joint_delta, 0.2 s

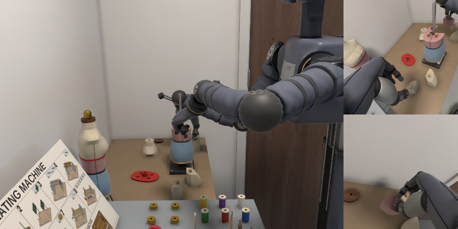R joints 22 10 13 88 -44 -101 87, 495 -507 133, 13 -23 -96, -38 -91 17, 2, tips 15 34 124, 17 57 126, 6 45 63, -10 42 56, -22 42 51. L joints 84 46 -92 121 65 -51 52, 460 40 262, -15 -21 -97, -82 57 0, 10, tips 14 -29 124, 15 -65 126, 6 -44 74, -10 -40 66, -21 -39 60. Torso joints 716. Base. Camera 488 1152 680, 3 -96 -29, -100 -2 -3

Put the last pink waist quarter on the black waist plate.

R453511483579547521436498t501509497i501492498m500500500r500501500l501499500 L500500500500499500501499t500500500i500500500m500500500r500500500l499500499 B500500500
